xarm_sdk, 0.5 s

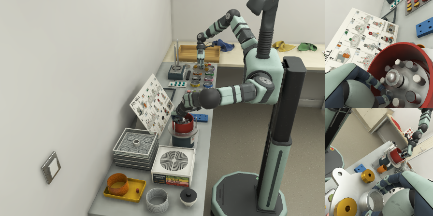R 390 -445 271, 0 0 -100, -1 100 0, 35, tips 13 15 104, 21 62 105, 6 63 105, -9 36 47. L 474 122 172, 0 0 -100, -70 72 0, 3, tips 13 -29 104, 13 -51 105, 6 -38 52, -9 -36 47. Base. Camera 263 1377 1118, 19 -81 -55, -98 -20 -5
right.set_servo_cartesian([389.7, -444.8, 271.4, 179.8, 0.1, -179.3])
right.set_gripper_position(366)
right.move_thumb(12.7, 15.3, 104.3)
right.move_index(20.9, 62.0, 105.4)
right.move_middle(5.7, 63.1, 105.0)
right.move_ring(-9.1, 36.1, 46.7)
left.set_servo_cartesian([474.5, 122.1, 172.2, 179.8, 0.1, -135.7])
left.set_gripper_position(29)
left.move_thumb(12.8, -29.2, 104.3)
left.move_index(12.9, -51.2, 105.4)
left.move_middle(5.8, -38.0, 52.2)
left.move_ring(-9.1, -35.8, 47.2)
base.move(0.0, 0.0, 0.0)

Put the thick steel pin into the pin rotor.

right.set_servo_cartesian([389.6, -444.6, 272.9, 179.8, 0.1, -179.3])
right.set_gripper_position(208)
right.move_thumb(15.2, 46.1, 94.4)
right.move_index(18.9, 48.0, 102.2)
right.move_middle(4.7, 47.0, 99.0)
right.move_ring(-9.1, 36.2, 46.7)
left.set_servo_cartesian([475.0, 122.0, 169.9, 179.9, 0.1, -135.7])
left.set_gripper_position(0)
left.move_thumb(13.7, -43.5, 99.2)
left.move_index(15.3, -36.5, 100.3)
left.move_middle(5.8, -38.0, 52.1)
left.move_ring(-9.1, -35.9, 47.2)
